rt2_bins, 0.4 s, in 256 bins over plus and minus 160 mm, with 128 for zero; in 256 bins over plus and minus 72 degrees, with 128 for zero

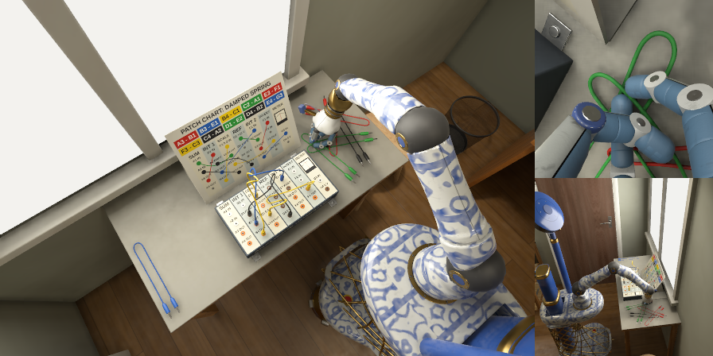R 592 -5 13, -2 35 -94, 7 -93 -35, 16, tips 0 28 102, 10 4 144, -9 3 143. Base. Camera 263 433 995, 30 -22 -93, -58 -82 1

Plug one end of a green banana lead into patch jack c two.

0 128 128 128 128 128 128 176 128 128 128 129 134 127 128 128 128 128 128 128
